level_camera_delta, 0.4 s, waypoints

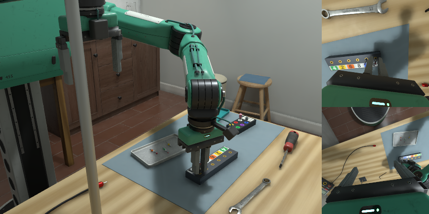R -145 201 637, 0 100 0, 73 0 68, 110. L 99 478 678, 0 100 0, -88 0 -47, 15. Camera 519, 0 41 91, 100 1 0

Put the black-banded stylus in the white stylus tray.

R500500500 L500500499500510500495
